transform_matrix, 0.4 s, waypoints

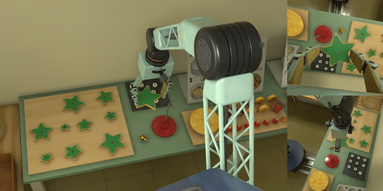R 753 40 227, 2 2 -100, -2 100 2, 112. Base. Camera -92 374 1424, 57 -21 -80, -24 -97 8
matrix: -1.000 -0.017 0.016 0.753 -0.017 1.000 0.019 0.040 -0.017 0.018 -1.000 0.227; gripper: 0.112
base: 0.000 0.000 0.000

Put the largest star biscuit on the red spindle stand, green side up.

matrix: -1.000 -0.009 0.004 0.719 -0.009 1.000 0.004 -0.055 -0.004 0.004 -1.000 0.221; gripper: 0.108
